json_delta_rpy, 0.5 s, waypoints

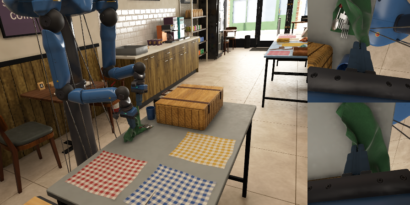R 364 -40 868, 0 26 -97, -100 1 0, 2. L 316 115 941, 0 -20 -98, -100 0 0, 2. Base. Camera 1115 -1030 1451, -49 80 -34, 87 49 -7

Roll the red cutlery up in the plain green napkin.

{"right": {"position": {"x": -44.0, "y": -2.9, "z": 18.4}, "rotation": {"roll": -0.4, "pitch": -0.2, "yaw": 0.3}, "grip": 0.00}, "left": {"position": {"x": -43.3, "y": 1.1, "z": -20.2}, "rotation": {"roll": 0.0, "pitch": -0.1, "yaw": 0.0}, "grip": 0.00}, "base": {"forward": -0.1, "left": 0.4, "turn_left": 0.0}}
